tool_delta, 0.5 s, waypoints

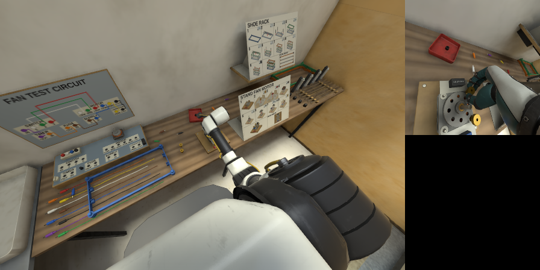R 77 662 540, 0 100 -1, 10 1 100, 12, tips 15 34 123, 24 61 125, 6 61 124, -10 40 64, -21 39 58. Base. Head -29 55. Camera 1553, 0 82 57, 100 0 0

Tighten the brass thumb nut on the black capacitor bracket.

R502502500500500641488t503519493i497489497m500492498r500500495l501501496 B500500500
